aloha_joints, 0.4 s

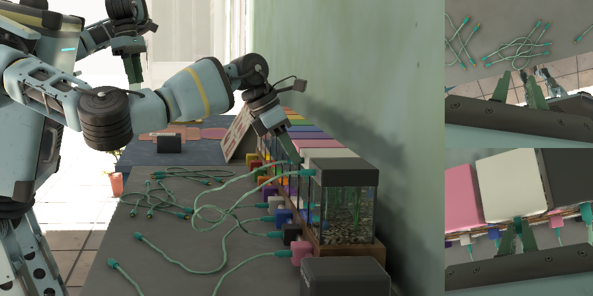R joints 77 40 -50 78 52 -81 26, 649 -334 1044, 50 0 -87, 0 -100 0, 12. L joints 126 46 -81 141 109 -89 70, 273 144 1175, 20 -9 -98, -45 -89 -1, 30. Torso joints 498. Base. Camera 422 -1527 1294, 6 98 -19, 100 -6 1
[2.192, 0.800, -1.407, 2.462, 1.898, -1.558, 1.229, 0.27, 1.346, 0.694, -0.869, 1.362, 0.902, -1.410, 0.462, 0.11, 0.498, 0.000, 0.000, 0.000]

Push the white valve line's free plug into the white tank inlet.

[2.186, 0.801, -1.411, 2.456, 1.892, -1.558, 1.221, 0.27, 1.341, 0.695, -0.864, 1.366, 0.880, -1.382, 0.471, 0.00, 0.498, 0.001, 0.000, 0.001]
